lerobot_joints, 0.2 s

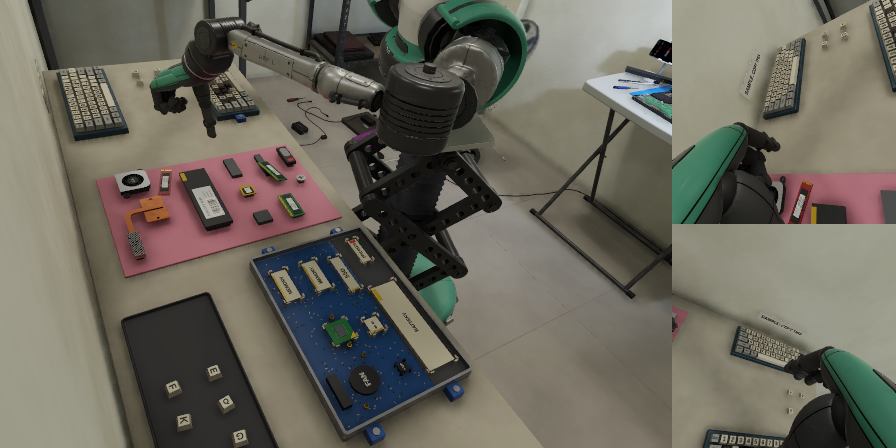R joints 109 41 -70 113 -109 99 -113, 490 -86 290, 0 0 -100, 100 0 0, 96, tips 15 -12 123, 21 106 124, 4 106 125, -13 107 122, -28 104 102. L joints 112 57 -102 106 90 -50 10, 548 149 135, 0 0 -100, -76 64 0, 71, tips 16 12 123, 15 -105 124, 6 -44 74, -10 -40 66, -22 -39 60. Torso joints 216. Base. Camera 464 945 620, -21 -71 -67, -98 17 14
{"right_j1.pos": 108.6, "right_j2.pos": 40.8, "right_j3.pos": -70.0, "right_j4.pos": 113.4, "right_j5.pos": -108.6, "right_j6.pos": 99.0, "right_j7.pos": -112.5, "right_grip.pos": 100, "right_thumb_x.pos": 14.9, "right_thumb_y.pos": -12.0, "right_thumb_z.pos": 123.1, "right_index_x.pos": 21.1, "right_index_y.pos": 105.6, "right_index_z.pos": 124.2, "right_middle_x.pos": 3.9, "right_middle_y.pos": 106.3, "right_middle_z.pos": 125.3, "right_ring_x.pos": -12.5, "right_ring_y.pos": 106.7, "right_ring_z.pos": 121.6, "right_little_x.pos": -28.1, "right_little_y.pos": 104.4, "right_little_z.pos": 102.2, "left_j1.pos": 111.9, "left_j2.pos": 57.0, "left_j3.pos": -102.2, "left_j4.pos": 105.8, "left_j5.pos": 90.2, "left_j6.pos": -50.2, "left_j7.pos": 10.0, "left_grip.pos": 74, "left_thumb_x.pos": 15.6, "left_thumb_y.pos": 11.9, "left_thumb_z.pos": 122.8, "left_index_x.pos": 15.4, "left_index_y.pos": -105.5, "left_index_z.pos": 123.8, "left_middle_x.pos": 6.4, "left_middle_y.pos": -43.6, "left_middle_z.pos": 74.2, "left_ring_x.pos": -10.2, "left_ring_y.pos": -40.4, "left_ring_z.pos": 66.4, "left_little_x.pos": -21.6, "left_little_y.pos": -39.1, "left_little_z.pos": 60.0, "t1.pos": 215.8, "forward.pos": 0.0, "left.pos": 0.0, "turn_left.pos": 0.0}

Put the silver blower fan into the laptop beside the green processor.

{"right_j1.pos": 108.6, "right_j2.pos": 40.8, "right_j3.pos": -70.0, "right_j4.pos": 113.4, "right_j5.pos": -108.6, "right_j6.pos": 99.0, "right_j7.pos": -112.5, "right_grip.pos": 100, "right_thumb_x.pos": 14.9, "right_thumb_y.pos": -12.0, "right_thumb_z.pos": 123.1, "right_index_x.pos": 21.1, "right_index_y.pos": 105.6, "right_index_z.pos": 124.3, "right_middle_x.pos": 3.9, "right_middle_y.pos": 106.3, "right_middle_z.pos": 125.3, "right_ring_x.pos": -12.6, "right_ring_y.pos": 106.7, "right_ring_z.pos": 121.6, "right_little_x.pos": -28.2, "right_little_y.pos": 104.3, "right_little_z.pos": 102.2, "left_j1.pos": 111.5, "left_j2.pos": 56.8, "left_j3.pos": -102.0, "left_j4.pos": 104.8, "left_j5.pos": 91.2, "left_j6.pos": -50.1, "left_j7.pos": 8.2, "left_grip.pos": 73, "left_thumb_x.pos": 15.5, "left_thumb_y.pos": 9.9, "left_thumb_z.pos": 123.3, "left_index_x.pos": 15.5, "left_index_y.pos": -105.3, "left_index_z.pos": 124.0, "left_middle_x.pos": 6.3, "left_middle_y.pos": -43.9, "left_middle_z.pos": 74.8, "left_ring_x.pos": -10.2, "left_ring_y.pos": -40.4, "left_ring_z.pos": 66.7, "left_little_x.pos": -21.1, "left_little_y.pos": -39.2, "left_little_z.pos": 60.4, "t1.pos": 215.8, "forward.pos": 0.1, "left.pos": 0.1, "turn_left.pos": 0.0}
